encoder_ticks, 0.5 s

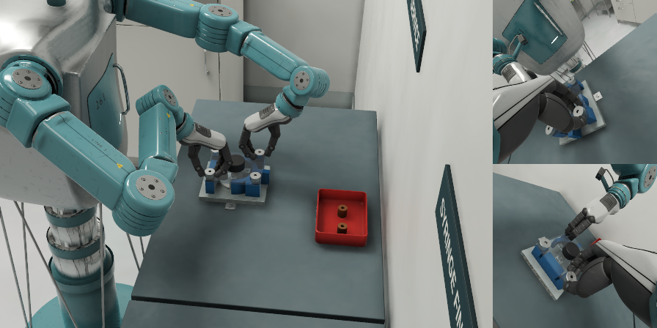R joints 69 29 -88 134 28 -95 83, 368 -42 73, 1 0 -100, 96 27 1, 19, tips 15 28 124, 24 63 126, 6 63 126. L joints 84 -1 -87 39 109 -106 -126, 473 45 72, 0 0 -100, 98 19 0, 19, tips 16 -30 124, 25 -64 126, 6 -64 126. Torso joints 344. Base. Camera 600 -1296 1062, -9 79 -61, 99 12 0
2832,2376,1052,3567,2369,971,2988,19,15,28,124,24,63,126,6,63,126,3003,2037,1064,2493,3288,838,612,19,16,-30,124,25,-64,126,6,-64,126,344,0,0,2048

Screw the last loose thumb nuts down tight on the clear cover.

2985,2521,960,3478,2730,1488,2301,28,15,25,124,24,67,126,7,69,125,2956,2301,1112,2884,3302,1211,1240,30,16,-25,124,24,-70,125,6,-70,125,343,0,0,2048
